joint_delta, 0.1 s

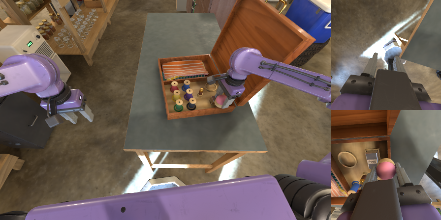R joints 112 70 66 115 -53 -102 157, 452 -304 93, 0 0 -100, -99 -14 0, 53. L joints 155 61 33 128 -38 -93 79, 390 255 162, 0 0 -100, 2 -100 0, 46. Torso joints 682. Base. Camera 120 -8 584, 53 -6 -84, -12 -99 0

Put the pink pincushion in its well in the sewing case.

R498483499475498509497495 L501500500500500500500500 B500500500
